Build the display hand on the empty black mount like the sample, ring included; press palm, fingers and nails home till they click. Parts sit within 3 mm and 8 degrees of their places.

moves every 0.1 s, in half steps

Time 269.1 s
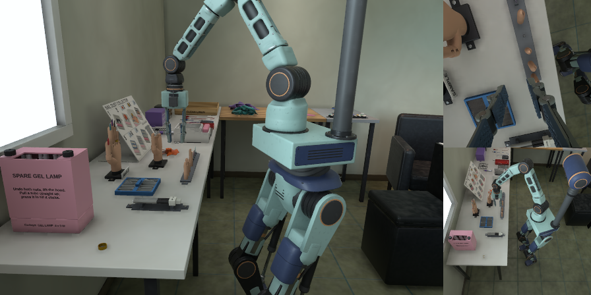C516 R453577550500600500600500499038e511443533

R551578458
R544584463
R530586474
R519582484
R509560494
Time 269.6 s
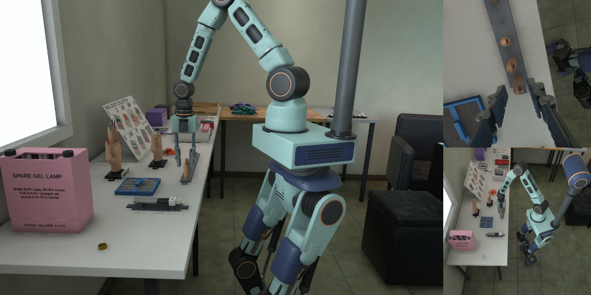C516 R462599543500600499600500499038e502450535

R502538500502500500500
R498516500
hold
hold
R500500500500500500462
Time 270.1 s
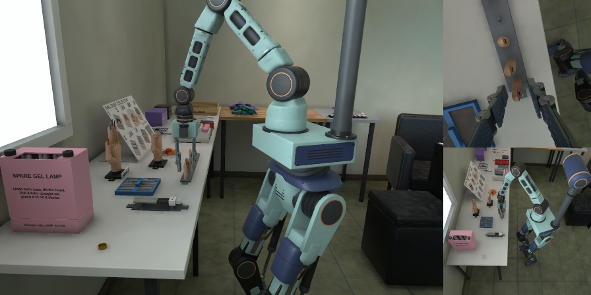C516 R462602543500600500600500499038e498453535

hold
hold
hold
hold
hold
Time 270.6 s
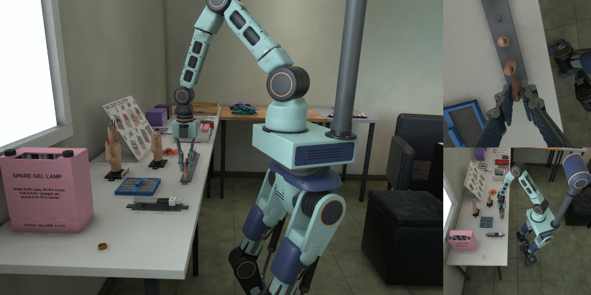C516 R462602543500600500600500499016e498453535

R500498500
R500488500
R500476500
R497454505
R490434510
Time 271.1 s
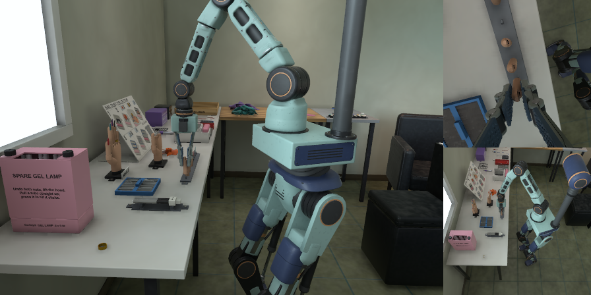C516 R462597544500600500600500499015e502449534

R478420523
R466420537
R456424547
R449432552
R444440557
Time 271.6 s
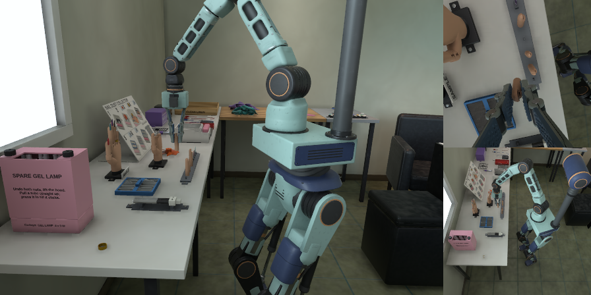C516 R451574555500600500600500499015e511444534

R442444562
R441448564
R439454564
R435458567
R436466569
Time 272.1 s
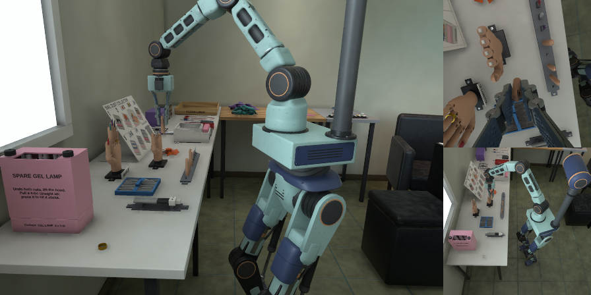C516 R434560573501600499600499499015e506450540

R441486564
R446510557
R464526537
R485530515
R496518503
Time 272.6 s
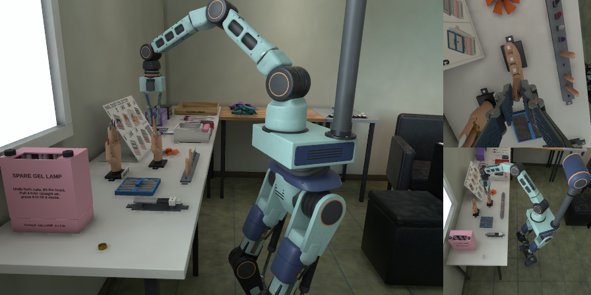C516 R424564583500600499600500499015e497461547

R500508498
hold
hold
R502500502
R502504502
R500510500
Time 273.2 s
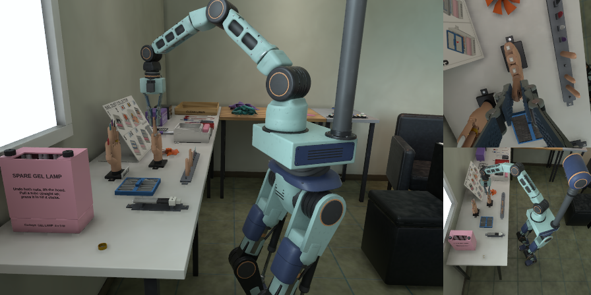C516 R424565583500600500600500499015e497462547

R500518500
R500524500
R500530500
R500528500
R500536500
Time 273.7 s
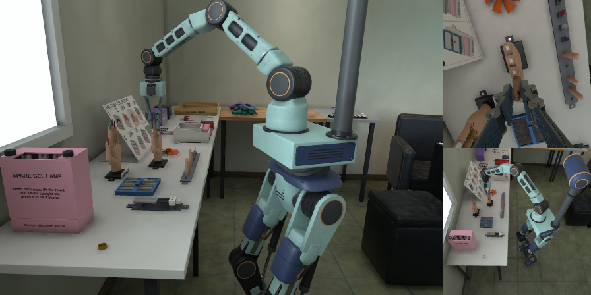C516 R424568583499600500600501499015e496463548

R500538500
R500534500
R500520500
R500504500
R500498500
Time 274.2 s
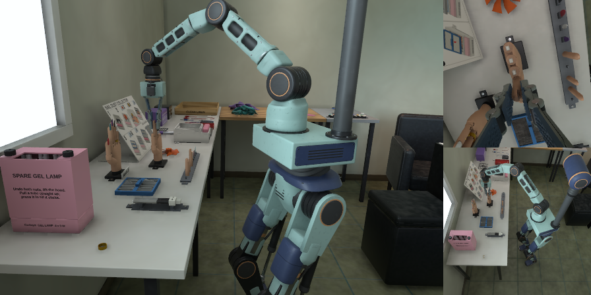C516 R424568583500600500600500499015e496463548

R500496500
hold
hold
R500496500500500498522
hold
hold
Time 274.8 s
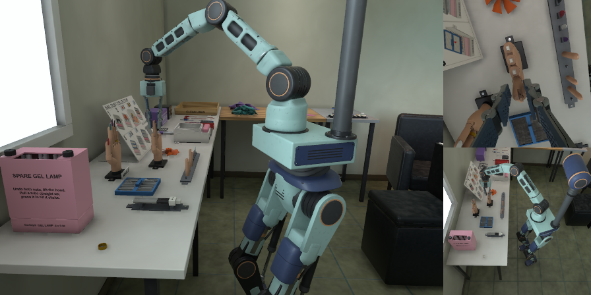C516 R424568583500600500600500499032e496463548

hold
hold
hold
R500486500
R500460500
R508432500
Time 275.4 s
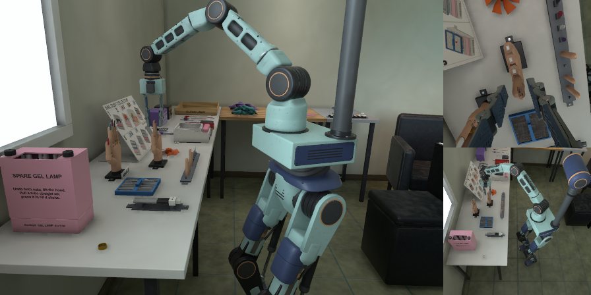C516 R424564583500600500600500499038e497461547

R522414500
R547438499
R571496501
R582548501498500500500
R577576500
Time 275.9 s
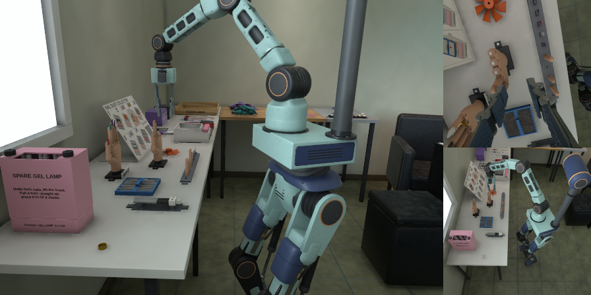C516 R438556583500600500600500499038e508451544

R569586499
R565588500
R561588501
R561592501
R555594500
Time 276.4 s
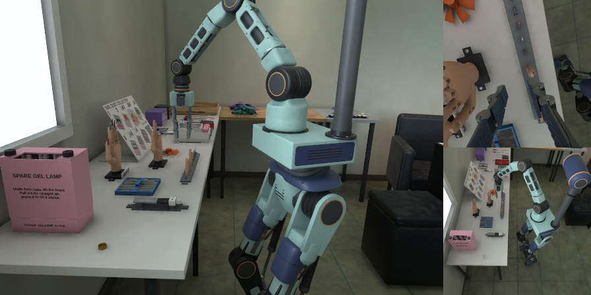C516 R456581583500600499600500499038e511452549

R545592500
R531580500
R514560501
R502534500
hold
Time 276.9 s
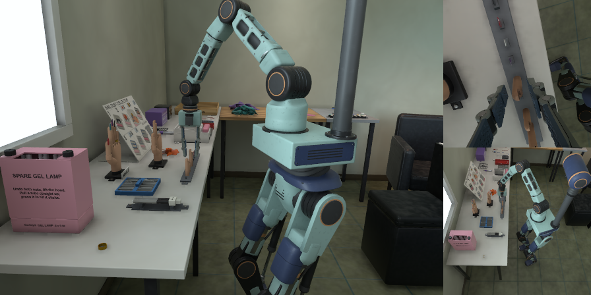C516 R463600583500600499600500499038e507460555

R500502500
hold
hold
R500498500500500500462
hold
hold
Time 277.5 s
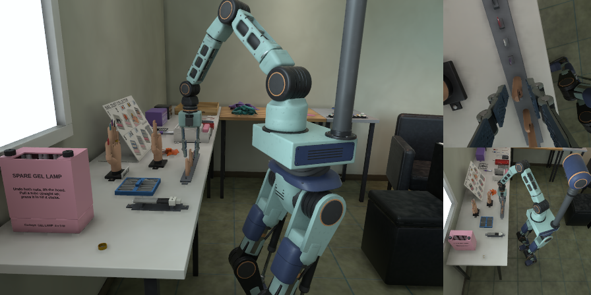C516 R463600583500600499600500499031e507460555

hold
hold
hold
hold
hold
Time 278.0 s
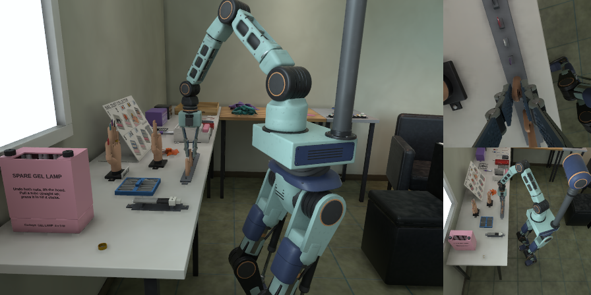C516 R463600583500600499600500499016e507460555

R500494500
R500480500
R494458501
R486436503
R472420503
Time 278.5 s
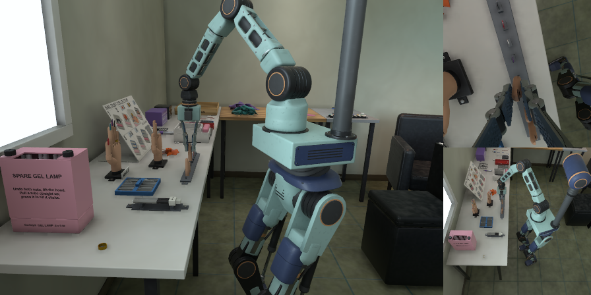C516 R461591584500600500600500499016e510455553

R458414506
R447414508
R438418508
R432420509
R429422511
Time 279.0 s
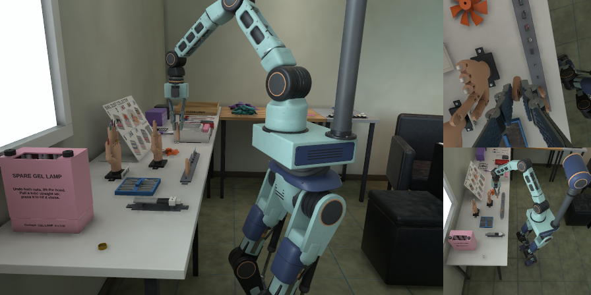C516 R447568585500600500600500499016e510451547

R427430512
R421434511
R423462511
R433504511
R455534509
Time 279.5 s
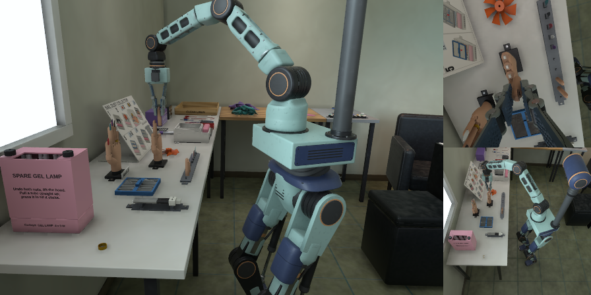C516 R427555588501600499600499499016e500460548

R478540502
R496528501
R500512500
hold
hold
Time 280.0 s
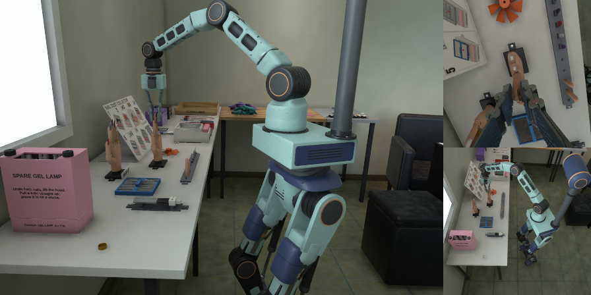C516 R424561588500600499600500499016e497463549

hold
R500502500
R500506500
R500512500
R500516500
R502524500
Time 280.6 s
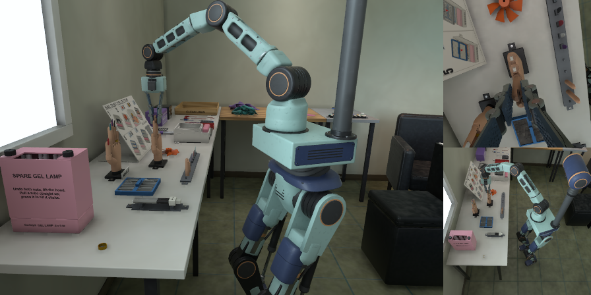C516 R424564588500600499600500499016e497464550

R500530500
R500530500
R500538500
R500540500
R500538500
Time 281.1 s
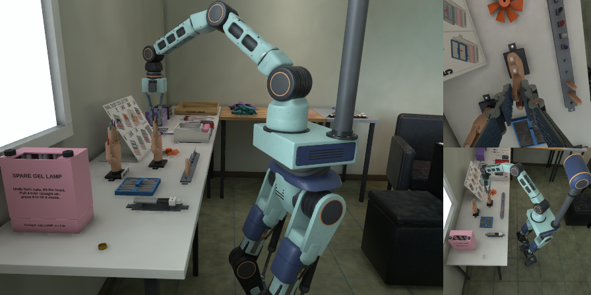C516 R424565588499600500600501499016e496465550

R500522500
R500506500
R500500500
R500498500
R500496500
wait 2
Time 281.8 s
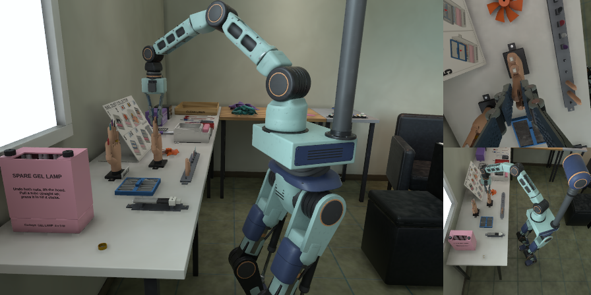C516 R424565588500600500600500499016e497464550

R500496500500500498522
hold
hold
hold
R500502500
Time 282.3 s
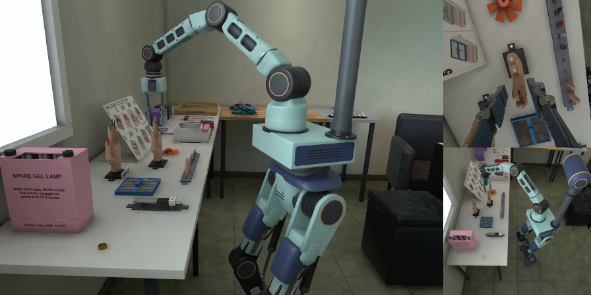C516 R424565588500600499600500499038e496464550

hold
R500486500
R502460500
R507432493
R517414483
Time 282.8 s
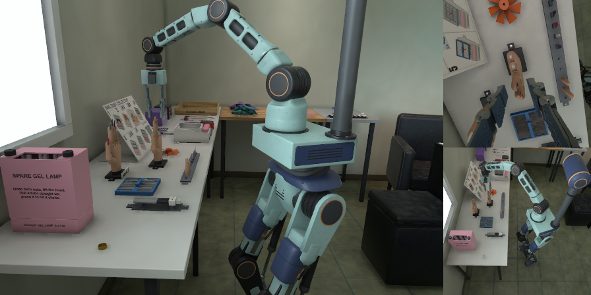C516 R425557588500600500600500499038e498461548

R536432465
R557484446
R564532439
R562562441
R557576446498500500500
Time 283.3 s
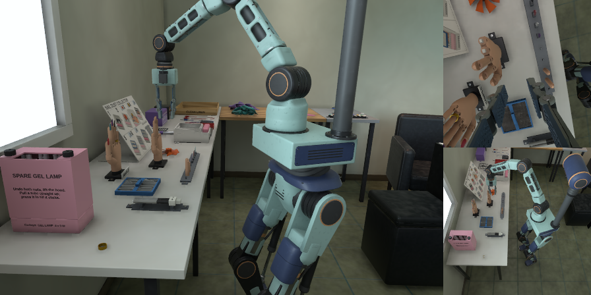C516 R440557573500600500600500499038e509447540

R555582449
R554580449500500500500
R554582449
R552586452
R548586454
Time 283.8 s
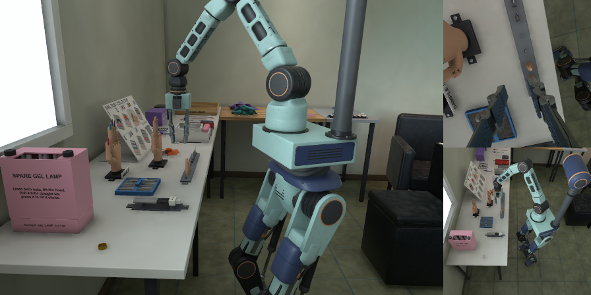C516 R455580560500600500600500499038e510446538

R545586457
R540588464
R528580474
R512560488
R504534497
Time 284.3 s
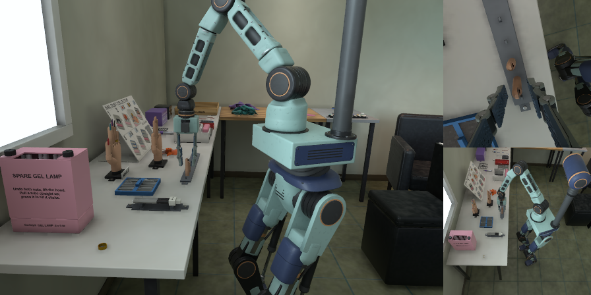C516 R462601553500600500600500499038e502453540

hold
R500502502
hold
hold
R500500500500500500462
hold
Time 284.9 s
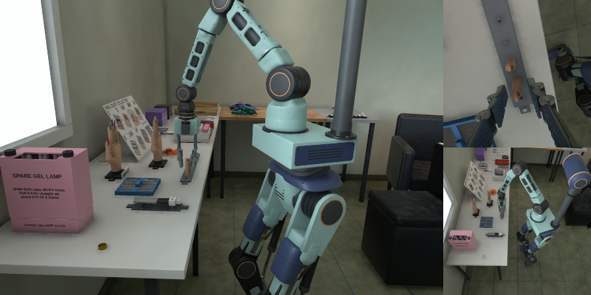C516 R463601553500600500600500499035e501454541

hold
hold
hold
hold
hold
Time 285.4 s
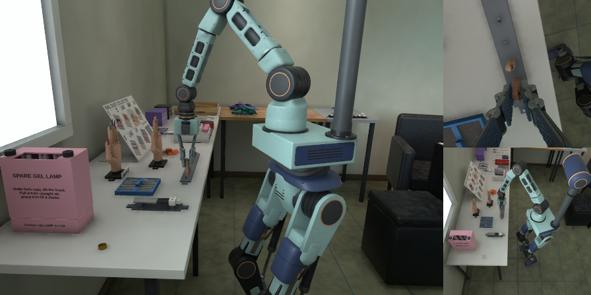C516 R463601553500600500600500499015e501454541

hold
R500492500
R498476500
R495454507
R489432518
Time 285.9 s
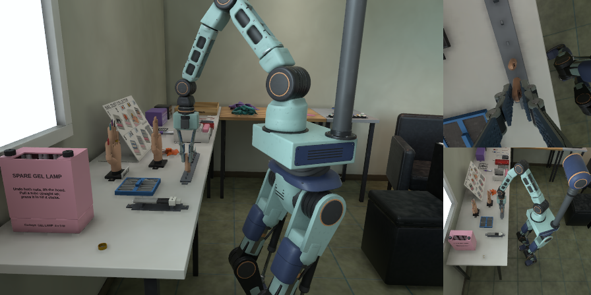C516 R462594554500600500600500499015e504450540

R478416535
R467414551
R459418565
R456424569
R455428574
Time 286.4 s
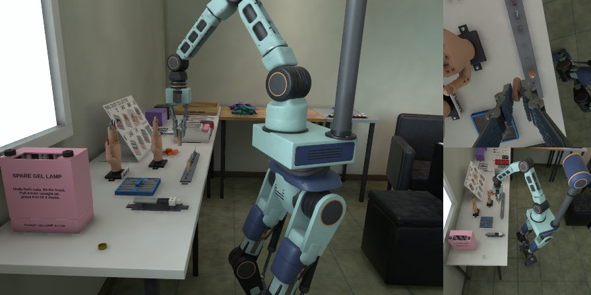C516 R452571570500600499600500499015e512446540

R453430574
R451430574
R451432572
R446430569
R442430562
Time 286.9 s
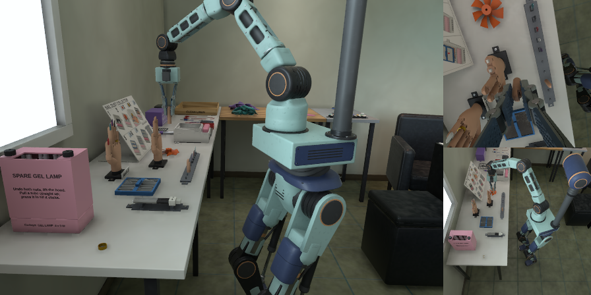C516 R438552589500600499600500499015e509451546

R436448549
R431488525
R441532509
R464574503
R488582500
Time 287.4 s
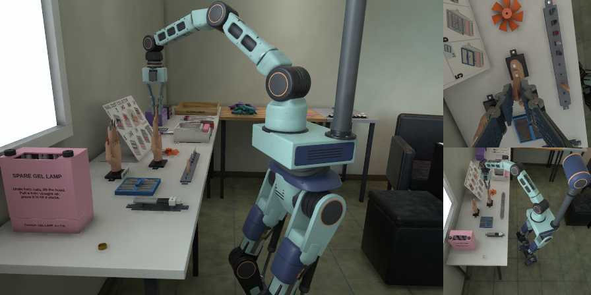C516 R424557594501600499600499499015e497464551

R498562498
R500536500
hold
R502502500
hold
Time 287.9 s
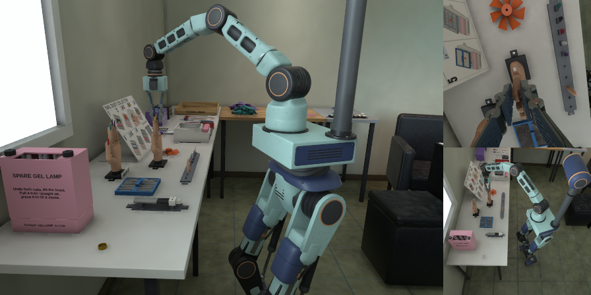C516 R424563594500600500600500499015e496467552

hold
R500502500
R500506500
R500510500
R500516500
R500524500
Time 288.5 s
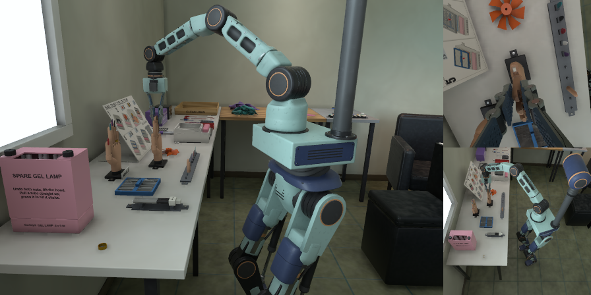C516 R424565594500600499600500499015e496467552

R500532500
R500530500
R500536500
R500538498
R500536498
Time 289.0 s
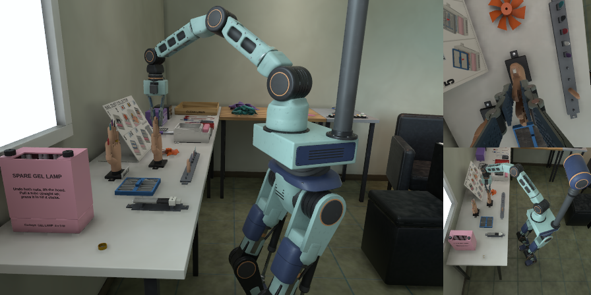C516 R424567594499600500600501499015e495468553

R500520498
R500504498
R500498498
R500494498
hold
hold
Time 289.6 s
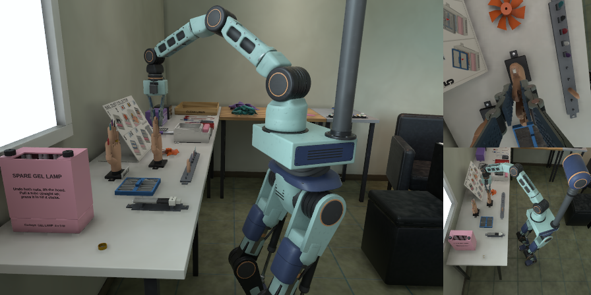C516 R424567594499600500600501499015e496468553

R500500500500500500500
hold
hold
hold
R500500500500500500523
hold
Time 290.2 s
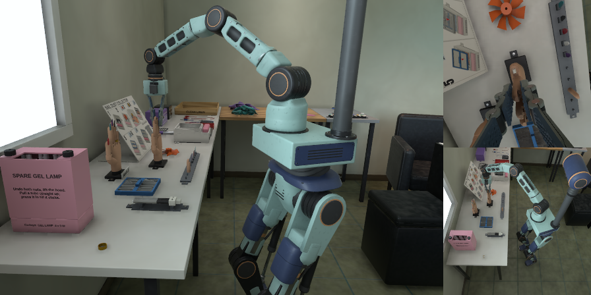C516 R424567594499600500600501499018e496468553

hold
R502500500
hold
hold
R500490500
